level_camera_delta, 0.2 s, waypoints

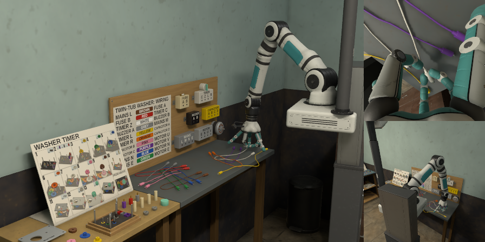R 372 695 2386, -4 100 -6, 66 7 75, 19, tips 0 -17 133, 111 -36 130, 11 14 133, -11 14 133, -112 -36 130. Base. Camera 721, 0 22 97, 100 0 0

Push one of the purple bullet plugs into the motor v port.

R500512500500500500485t500500500i502499499m481498490r517497491l499500498
